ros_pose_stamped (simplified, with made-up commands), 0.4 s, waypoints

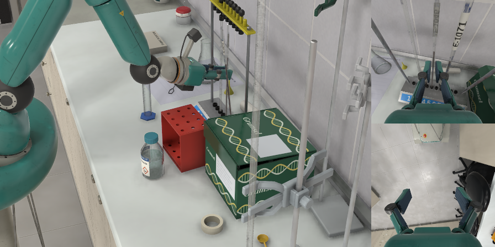R 438 17 277, 0 0 -100, 0 100 0, 96. L -2 717 173, -37 87 -32, 92 39 1, 10. Camera 1355 450 934, -83 10 -55, 13 99 -2
right_pose: {position: {x: 0.4385, y: 0.0166, z: 0.2771}, orientation: {x: 0.000, y: -1.000, z: 0.000, w: 0.000}}
right_gripper: {position: 0.0960}
left_pose: {position: {x: -0.0017, y: 0.7169, z: 0.1726}, orientation: {x: -0.448, y: -0.679, z: -0.324, w: 0.483}}
left_gripper: {position: 0.0100}

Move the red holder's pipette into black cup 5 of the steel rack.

right_pose: {position: {x: 0.4387, y: 0.0162, z: 0.2769}, orientation: {x: 0.000, y: -1.000, z: 0.000, w: 0.000}}
left_pose: {position: {x: 0.0169, y: 0.6733, z: 0.1939}, orientation: {x: -0.448, y: -0.679, z: -0.324, w: 0.483}}
